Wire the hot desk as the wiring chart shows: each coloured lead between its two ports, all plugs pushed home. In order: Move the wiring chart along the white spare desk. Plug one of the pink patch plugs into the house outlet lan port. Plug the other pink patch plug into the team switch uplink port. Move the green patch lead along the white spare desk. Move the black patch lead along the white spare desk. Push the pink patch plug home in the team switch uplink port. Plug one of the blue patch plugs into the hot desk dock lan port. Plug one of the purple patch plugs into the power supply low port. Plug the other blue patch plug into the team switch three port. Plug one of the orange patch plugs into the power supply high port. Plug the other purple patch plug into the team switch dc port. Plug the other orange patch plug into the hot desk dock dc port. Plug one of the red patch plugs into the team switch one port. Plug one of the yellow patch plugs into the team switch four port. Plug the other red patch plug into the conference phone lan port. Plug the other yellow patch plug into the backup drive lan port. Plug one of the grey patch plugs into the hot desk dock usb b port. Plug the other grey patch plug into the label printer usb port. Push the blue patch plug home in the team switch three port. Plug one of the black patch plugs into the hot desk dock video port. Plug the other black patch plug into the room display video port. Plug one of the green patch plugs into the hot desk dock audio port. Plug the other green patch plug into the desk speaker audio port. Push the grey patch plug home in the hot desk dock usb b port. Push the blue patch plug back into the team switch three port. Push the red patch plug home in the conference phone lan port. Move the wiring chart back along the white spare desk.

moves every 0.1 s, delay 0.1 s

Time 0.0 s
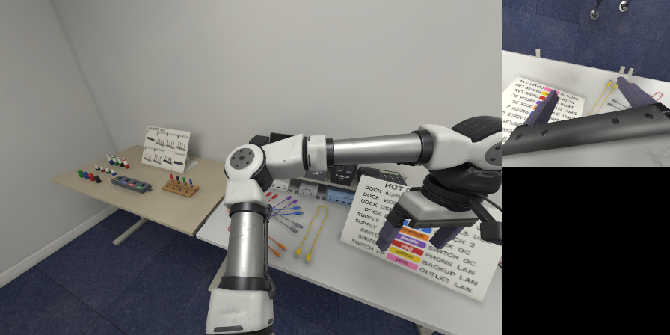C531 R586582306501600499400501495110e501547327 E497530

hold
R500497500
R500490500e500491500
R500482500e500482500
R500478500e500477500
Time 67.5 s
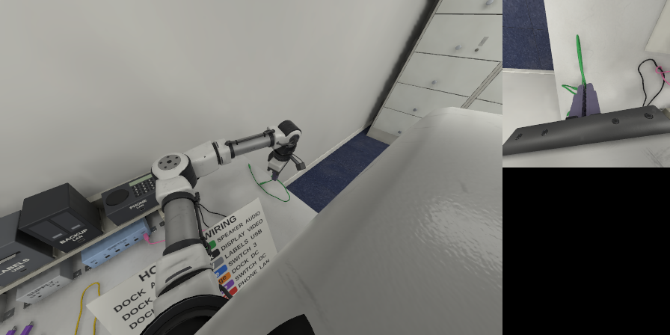C543 R527634371490599505446499416003e454577325 E460543

R525540477499497498500e510522503
R524541477499497499500e512521503
R523540478499497499500e514528502
R521540481499497499500e513532500
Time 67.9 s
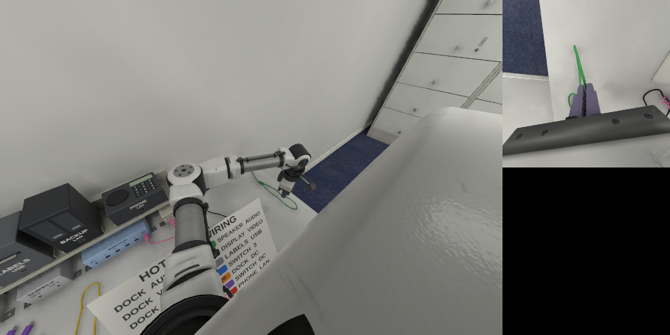C543 R538651361492600503451499413003e458587326 E460543

R517537484e510525499
R512528489500499499500
R507519493
R504511496
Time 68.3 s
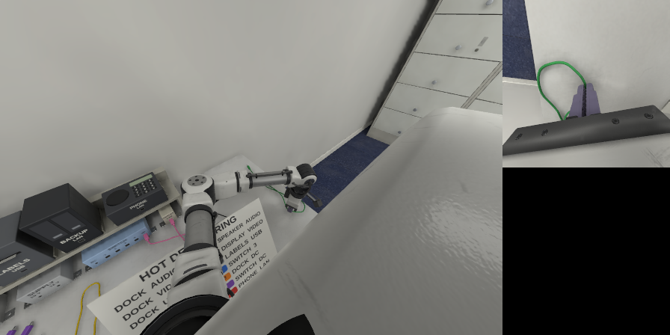C543 R545667354493600503453499411003e464599326 E460543

hold
hold
hold
R500501500500500500514
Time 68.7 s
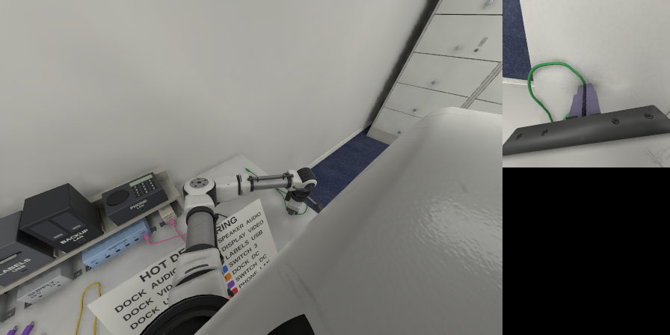C543 R546668354493600503454499411003e464599326 E460543

hold
hold
hold
hold
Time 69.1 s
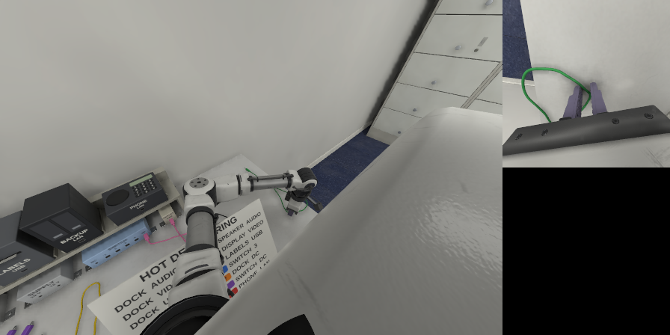C543 R546668354493600503454499411017e464599326 E460543

R501501499
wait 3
Re502490503
Re504471507
Re505459508
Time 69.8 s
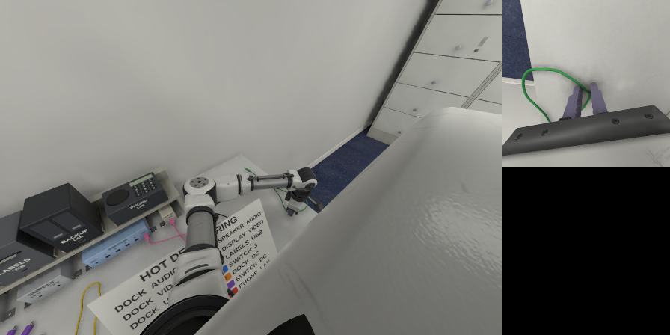C543 R546668354493600503454499411017e464598327 E460543

Re508454507
Re512455506
R501499500e516456504
Re518457502
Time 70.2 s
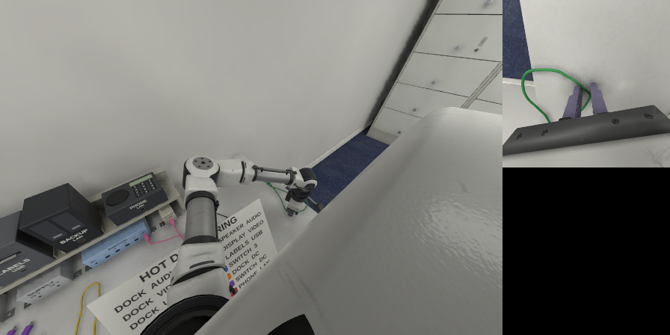C543 R546669353493600503454499411017e469576330 E460543

Re520459500
Re522461498
Re525465497
Re525466495
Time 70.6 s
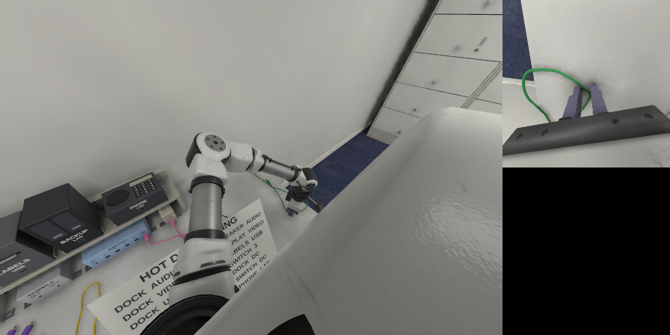C543 R546668353493600503454499411017e476562330 E460543

R500500501e525470494
Re517482496
hold
R500500500
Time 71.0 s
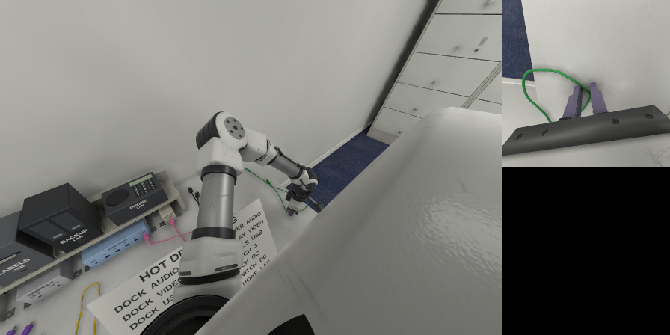C543 R546669354493600503454499411017e486551328 E460543

hold
hold
R499488500e489500499
R497474500500501500500e477500498
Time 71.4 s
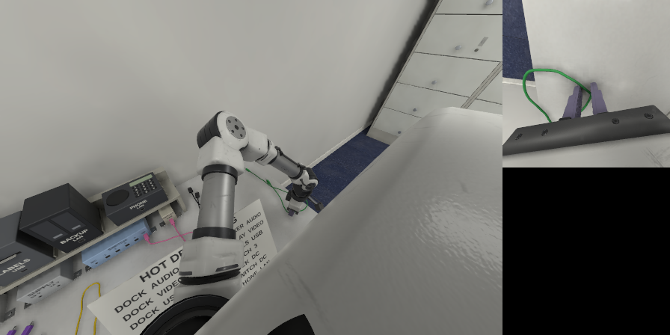C543 R546668353493600502454499411017e486551328 E460543

R493460500500506500500e466500496
R490452498500511500508e459499493
R484449498500516500500e455503491
R479451498500521500500e455508490
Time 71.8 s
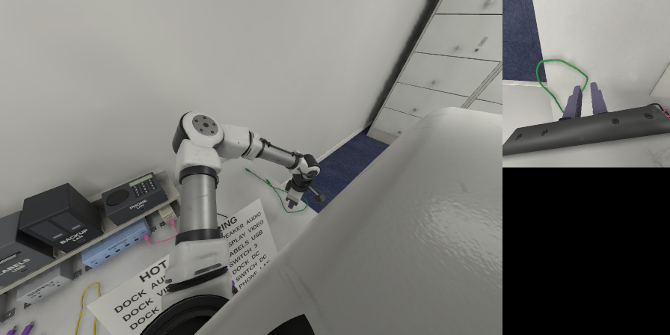C543 R543650353494600503444499417017e473550326 E460543

R474455499500524500500e454508487
R471460498499525500500e459505485
R463470497499526501500
R456480497500527501500
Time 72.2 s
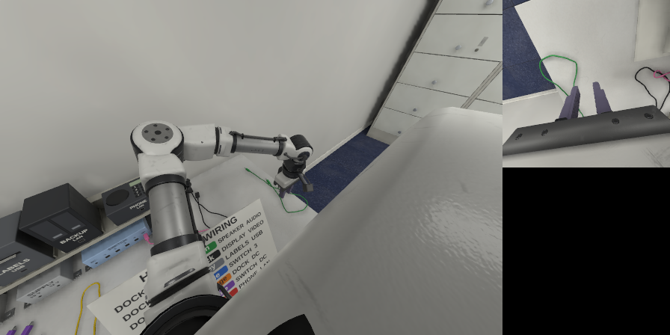C543 R532632352496600505420499441025e454552320 E460543

R451489497500526500500
R450494497500526500500
R449498496500525501500e459502467
R449499496500525501500e462502465
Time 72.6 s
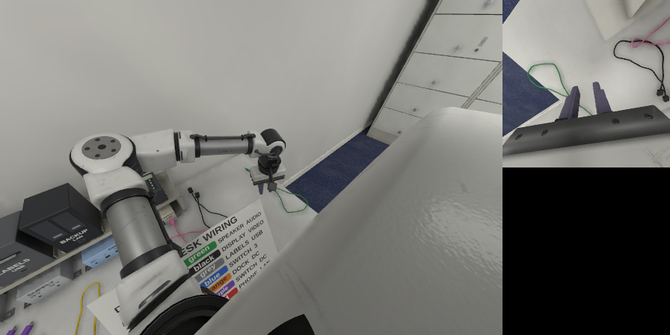C543 R509627351498600506402500480025e431553305 E460543

R449500497500525500500e464506464
R449503497500526500500e467510464
R448505497500526501500e471510464
R449506496500525501500e474511464
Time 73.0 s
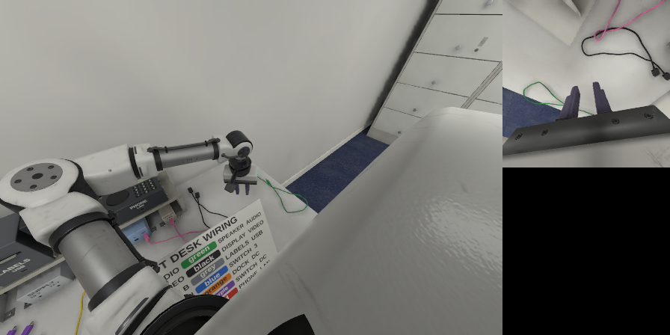C543 R487628349501600506401500517025e417556289 E460543

R449505496500525501500e476513464
R450506496500525500500e480511465
R454506496500523500500
R461505497500520501500
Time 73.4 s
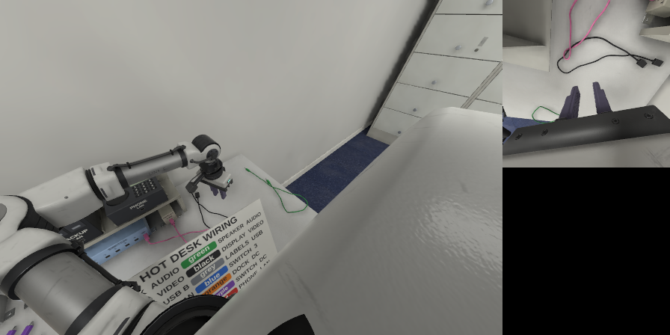C543 R469630347504600505412501547025e410560277 E460543

R471503498500515501500
R480502498500510500500
R489501499500505500500
hold
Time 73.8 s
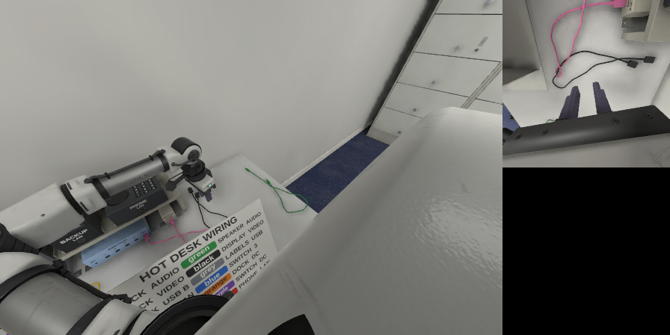C543 R458631346505600505423501563025e406563269 E460543

hold
hold
R506500500500492500492
R511501500500481500500
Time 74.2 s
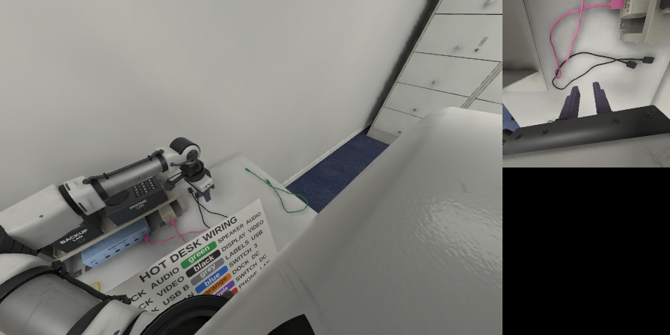C543 R458631346504600505422501563025e406564268 E460543

R517502501500470500500e507490513
R520504501500463500500e508488515
R520509501500459500500e508493517
R516515501500457500500e507497516
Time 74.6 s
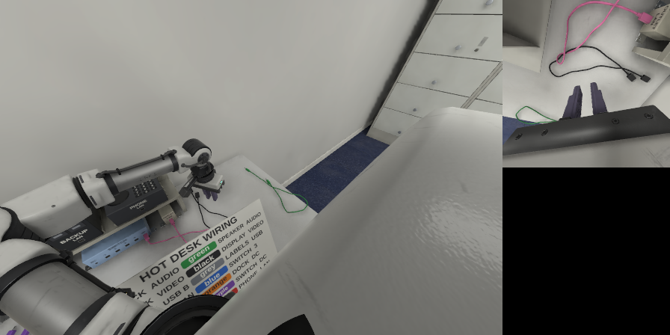C543 R465633347501600506402500522017e408560273 E460543

R513520501499457499500e507501517
R512522501500458499500e507505517
R512523500500457500500e507508518
R512524500500457500500e507510518
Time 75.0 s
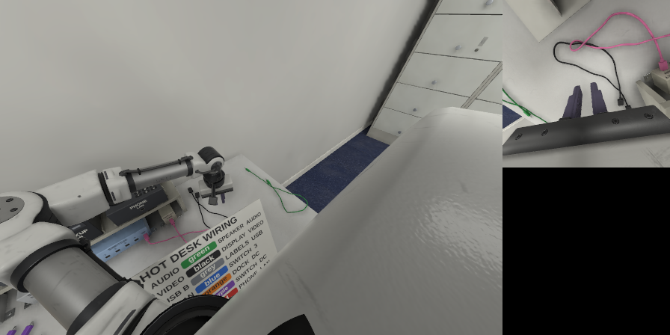C543 R470641347497600505408499461017e411560280 E460543

R512524500500458500500e507508517
R512524498500459500500e507510516
R512522497500463500500e507511515
R510521497500469500500
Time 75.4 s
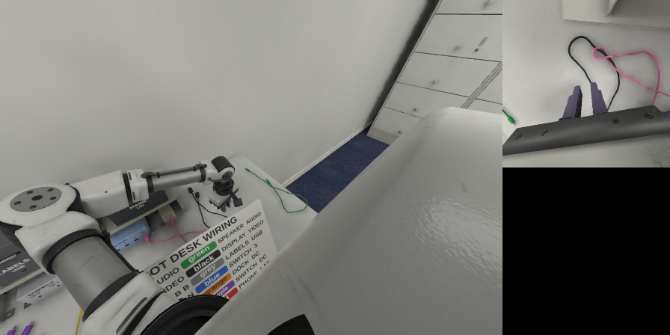C543 R476652346493600502452499412017e415566289 E460543

R508518498500477500500
R505515498500485500500
R503508499500493500500
hold
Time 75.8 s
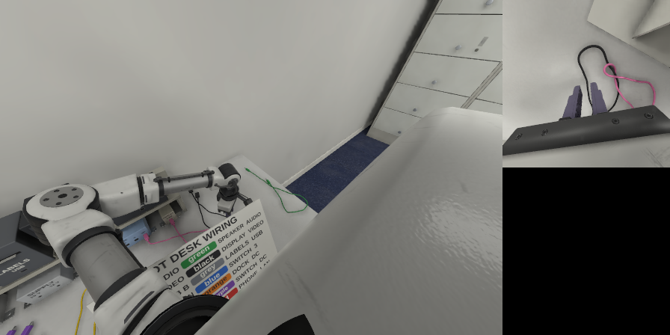C543 R478659346492600500474498403017e416570292 E460543

R500500500
hold
hold
hold
R500507501500498500500
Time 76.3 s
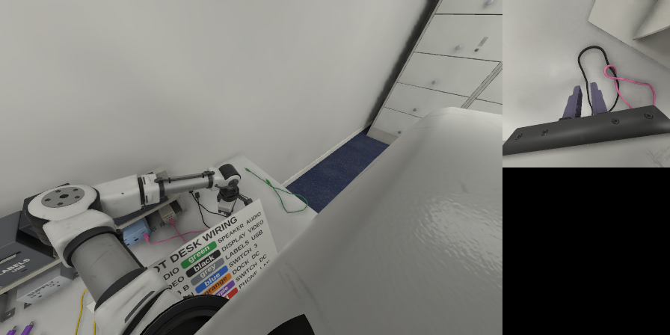C543 R479659346493600500475498403017e416570292 E460543

R501514501500496500500
R501519501500495500500e503510505
R500520501500496500500e503509505
R500516501501497500500
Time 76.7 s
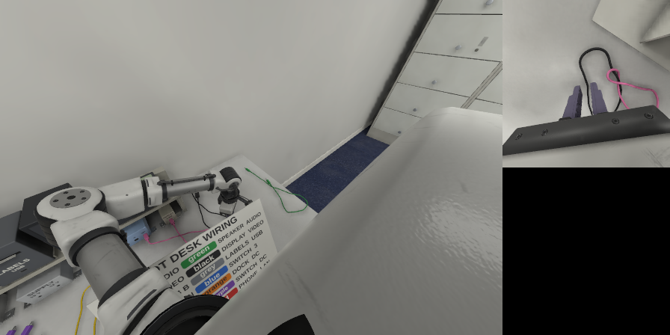C543 R479664346493600500480498402017e417573294 E460543

R500510500
R500505500500500500500
hold
R500501500
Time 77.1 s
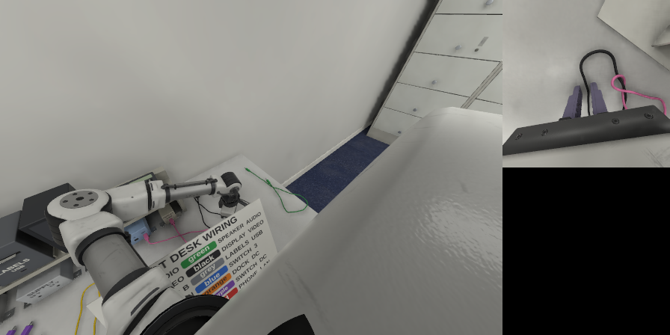C543 R479668346493600500482499402017e417576294 E460543

R500501500500500500482
hold
hold
hold
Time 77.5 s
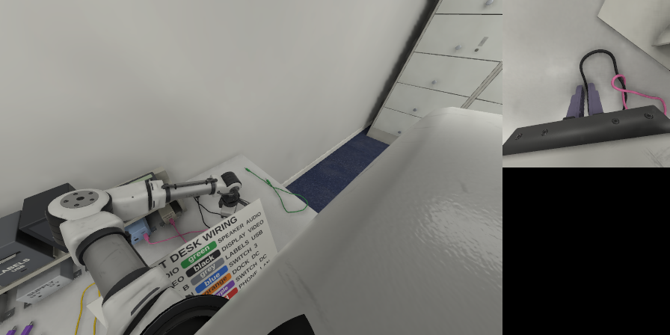C543 R479668346493600500482499402004e417576294 E460543

hold
hold
R497490506500501500500
R494478514500504500500
R490469526500508501500
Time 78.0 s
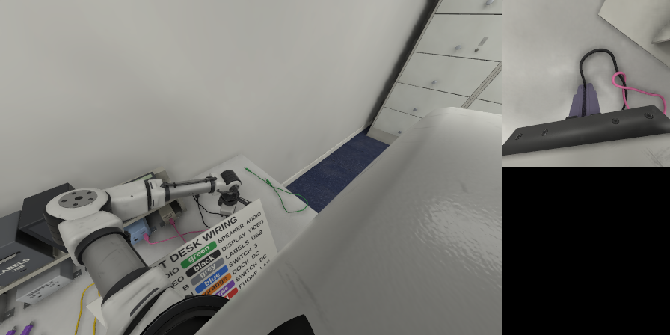C543 R478665348493600500480499402004e417575294 E460543

R486468534501511501500e506483506
R484469540501514502500e508483508
R483470542501516502500e509486509
R484468540501515502500e510488510
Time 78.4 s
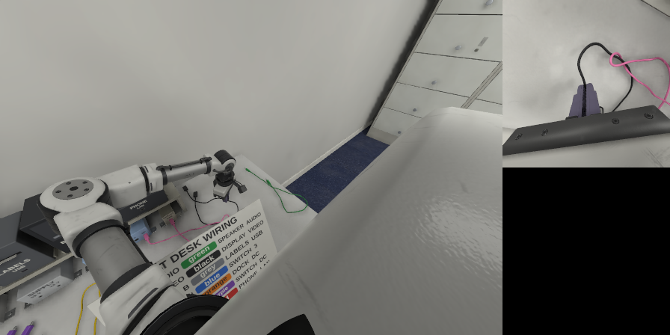C543 R472653363491600502463499407004e419569296 E460543

R484464538502514502500e509486508
R487458533502513503500e510484508
R489454529502511503500e510480506
R491451525502509503500e510477504
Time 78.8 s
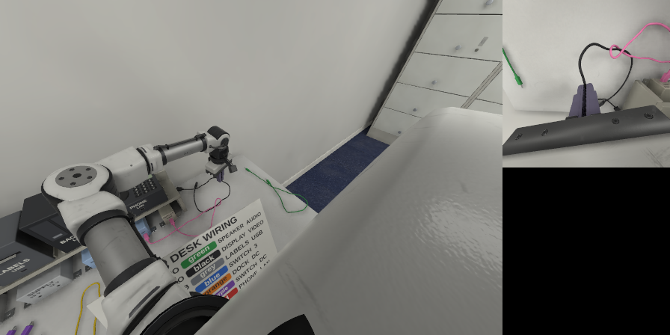C543 R466637378489599506446499416004e423563299 E460543

R492450524503509503500
R492449524503509504500
R493450523503509504500
R494449520503508504500
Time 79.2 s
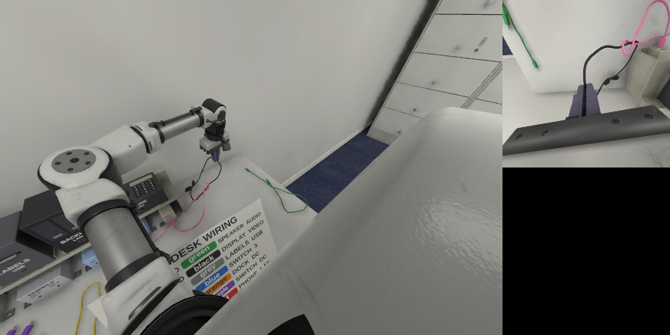C543 R462615388486598511435499424004e427555302 E460543

R496447518504508504500e510486503
R499446515506509505500e509485502
R502446511507509506500e508487501
R503446509508508507500e508488502
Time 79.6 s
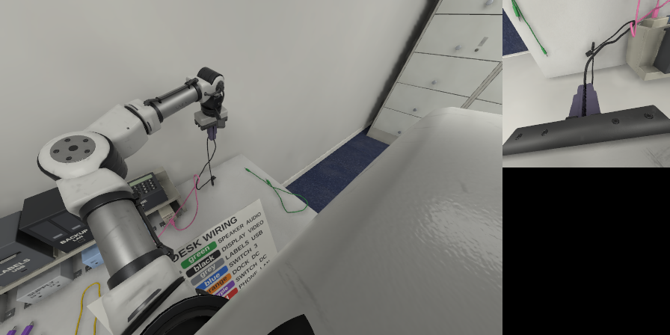C543 R461593395482596519426499433004e431548303 E460543

R504446509508508507500e508487500
R504446509508508506500e508489502
R504446508508508506500e509488501
R504446508508508506500
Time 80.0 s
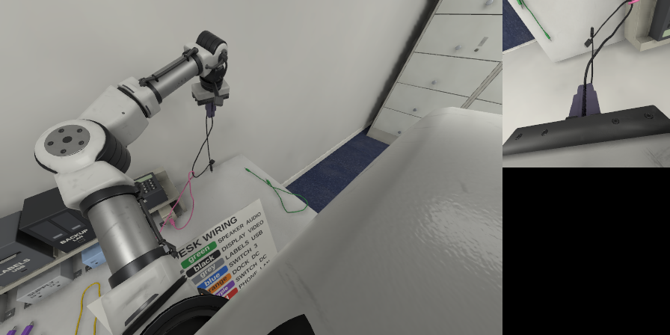C543 R463568399476591534417499444004e436542304 E460543

R504445508509508506500e510488501
R504444507510507505500e510490502
R504446507510507505500e510492503
R504446506510507505500e512488502
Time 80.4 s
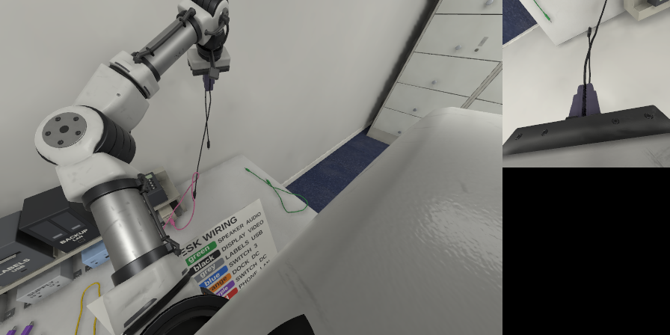C543 R464547402474585547412500452004e439538304 E460543

R504446506509507505500e513489502
R504449505509506504500e513490503
R503454505509506504500e512493504
R503463504508505503500e510496504
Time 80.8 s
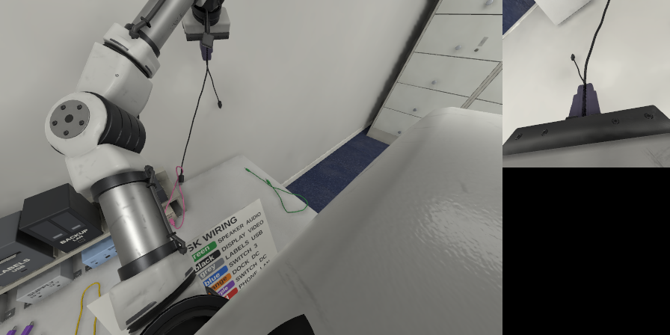C543 R466523405474575561408499462004e446533306 E460543

R502474503505503502500e508496503
R501486502503501501500
R501494501
hold
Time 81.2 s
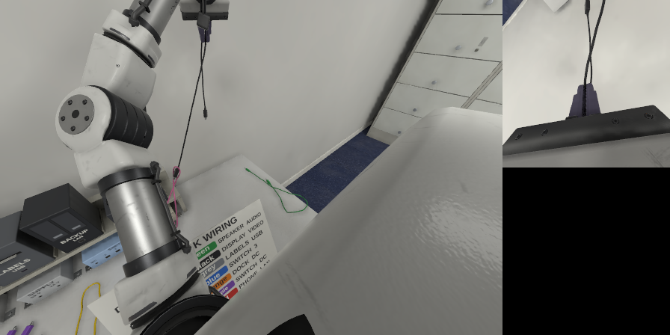C543 R466516406475572565407499464004e448532306 E460543

hold
hold
hold
hold
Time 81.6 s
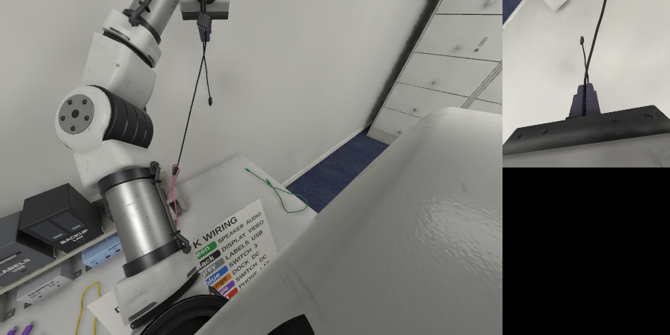C543 R466516406475572565407499464004e448532306 E460543

R502495502501501501500
R503491505503502501500e505502504
R504489506504503501500e506504506
R504489506504503501500e505503505
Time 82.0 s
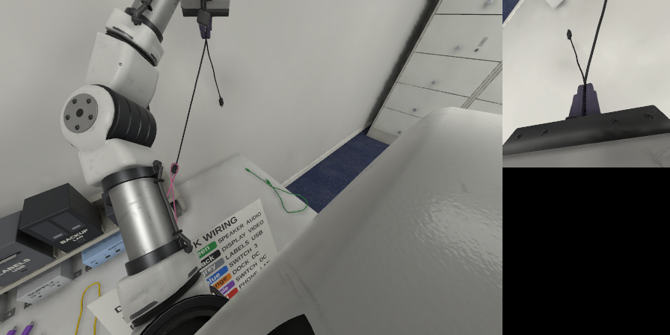C543 R467513407476570567406499467004e450532308 E460543

R505488505504503501500
R506487505504503501500
R506486505504503501500
R506487505504502501500e506499503
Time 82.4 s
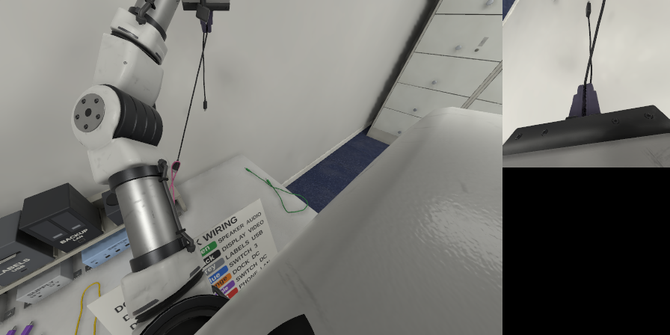C543 R468510409477568570405499470004e451532308 E460543

R506490504e505501503
hold
hold
hold
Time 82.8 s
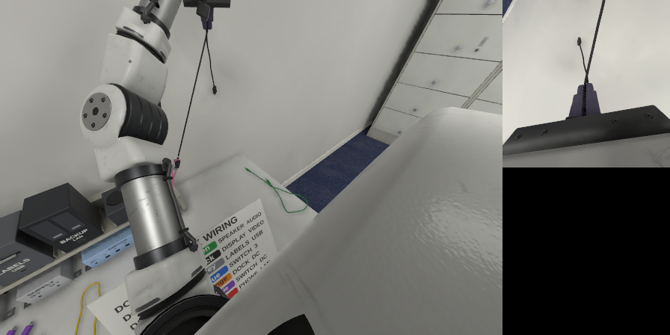C543 R468509410477567571405498470004e453532309 E460543

hold
hold
hold
hold
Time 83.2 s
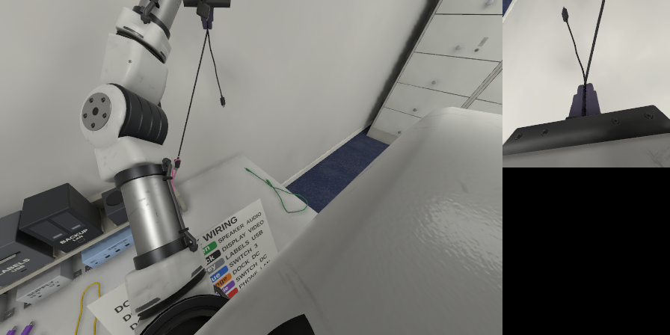C543 R469509410477567571405498470004e453532310 E460543

R504494499
R503500496501500499500
R501508493500499499500
R499513491499499499500
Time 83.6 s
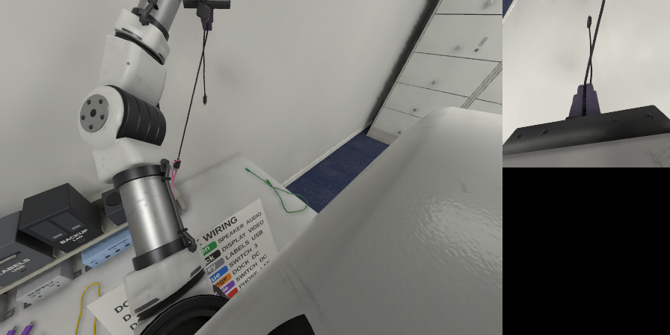C543 R468511408477567570405499469004e451533309 E460543

R497516489498498499500
R495519489497497499500
R495520489497497499500
R496517491497498499500
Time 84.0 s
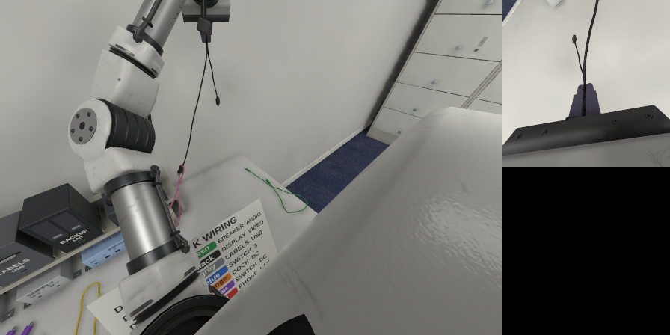C543 R467517405475569568406499467004e446537309 E460543

R497513492497499499500
R498508495498499499500
hold
hold
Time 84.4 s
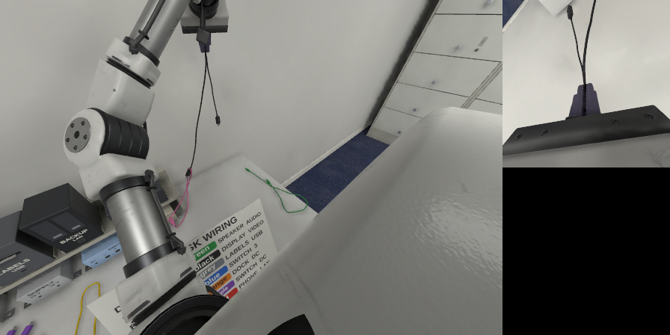C543 R466522402475571565406499465004e442540308 E460543

hold
hold
hold
hold
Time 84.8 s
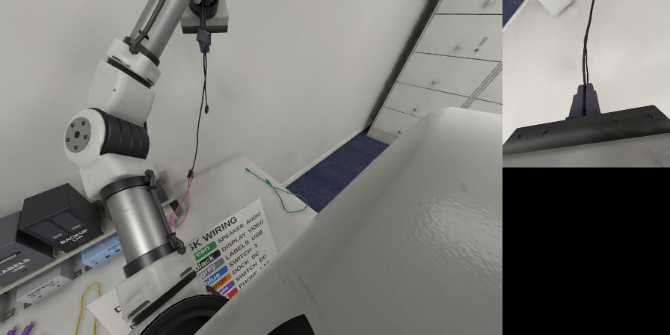C543 R466522402475571565406499465004e442540308 E460543

hold
hold
hold
hold
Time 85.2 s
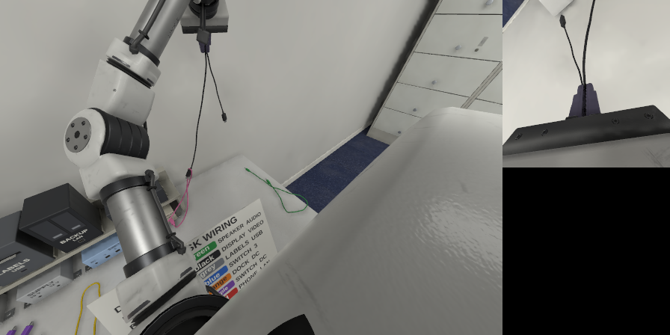C543 R466522402475571565406499465004e442540308 E460543

hold
hold
hold
hold
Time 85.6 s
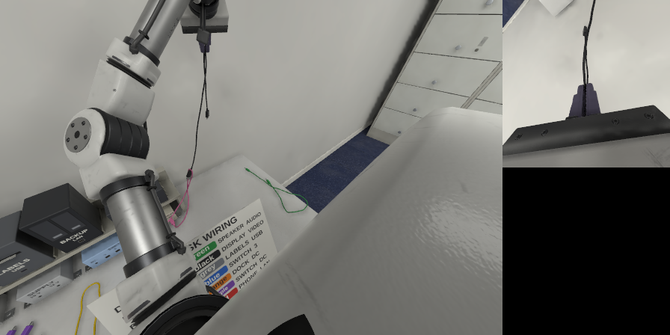C543 R466522402475571565406499465004e442540308 E460543

hold
hold
hold
hold
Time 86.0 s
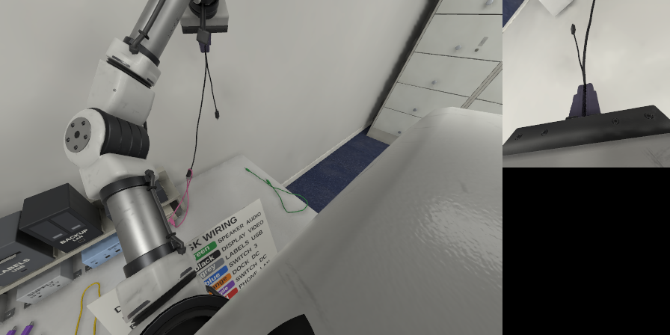C543 R466522402475571565406499465004e442540308 E460543

hold
hold
hold
hold
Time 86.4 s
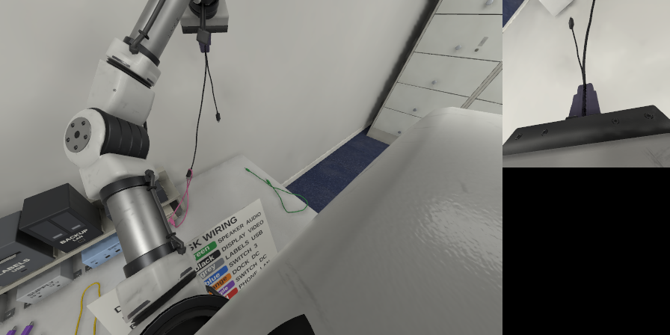C543 R466522402475571565406499465004e442540308 E460543

hold
hold
hold
hold
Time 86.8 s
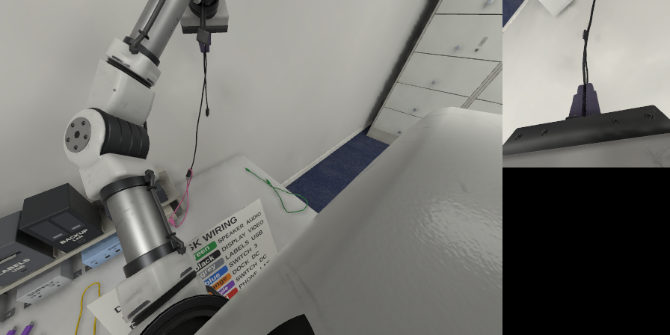C543 R466522402475571565406499465004e442540308 E460543

hold
hold
hold
hold
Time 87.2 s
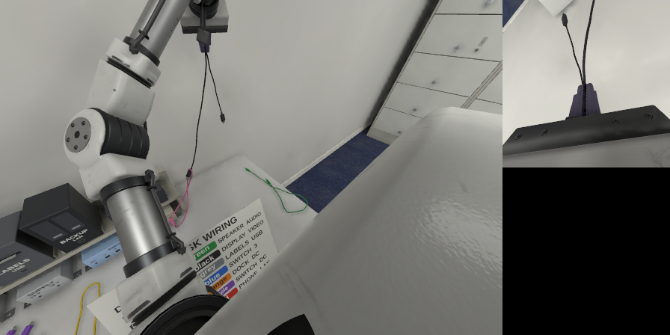C543 R466522402475571565406499465004e442540308 E460543

hold
hold
hold
hold
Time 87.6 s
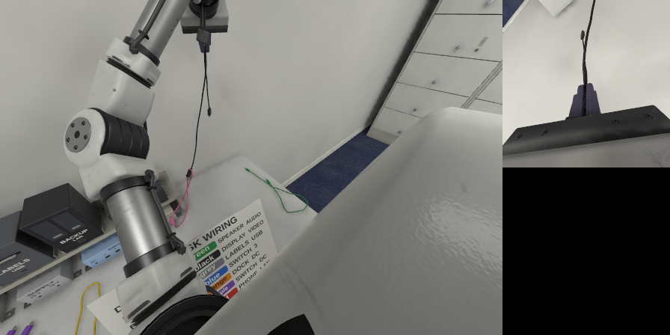C543 R466522402475571565406499465004e442540308 E460543

hold
hold
hold
hold
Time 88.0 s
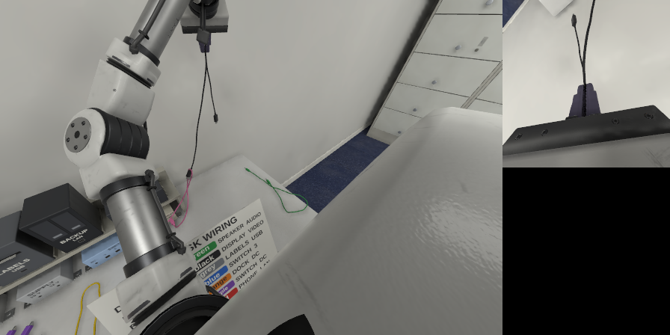C543 R466522402475571565406499465004e442540308 E460543

hold
R509507494499499499500
R520515488497499499500e498503500
R529522482496498499500
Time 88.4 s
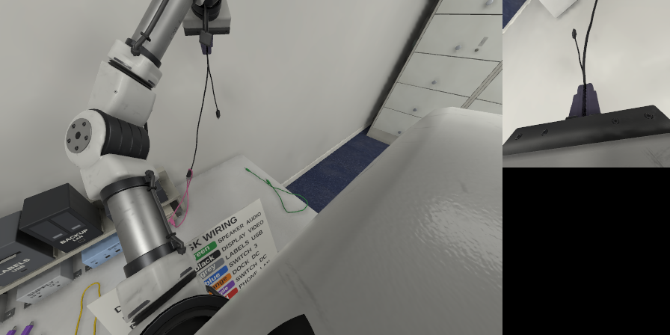C543 R468524400475572565407500464004e442541308 E460543

R534525478495497498500
R536528477494497497500e504508507
R537528477494498497500e503499502
R536528477494497498500e504496501
